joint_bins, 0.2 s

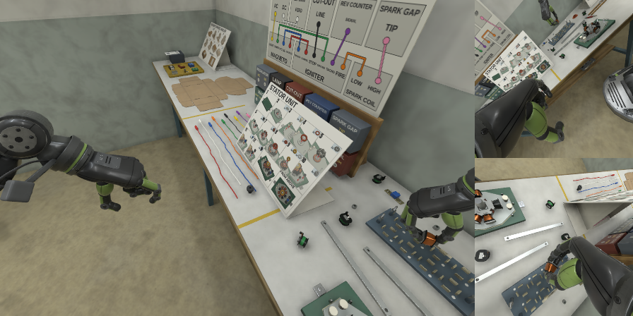R joints 100 80 -101 107 98 -76 -34, 384 -390 947, -18 -34 -92, 47 79 -39, 21, tips 15 28 124, 24 63 126, 7 63 125, -10 42 56, -22 41 51. L joints 31 66 -11 122 100 -86 -25, 360 255 1005, -1 0 -100, -36 93 0, 37, tips 15 -11 114, 15 -83 115, 6 -43 74, -10 -40 66, -21 -39 60. Torso joints 408. Base. Head 6 41. Camera 105 8 1385, 75 7 -66, 10 -100 0

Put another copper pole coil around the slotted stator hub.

129 118 127 150 131 134 129 16 128 128 128 128 128 128 128 128 128 128 128 128 128 128 128 129 128 128 128 128 128 128 100 128 128 128 128 128 128 128 128 128 128 128 128 128 128 128 128 128 128 128 128 128
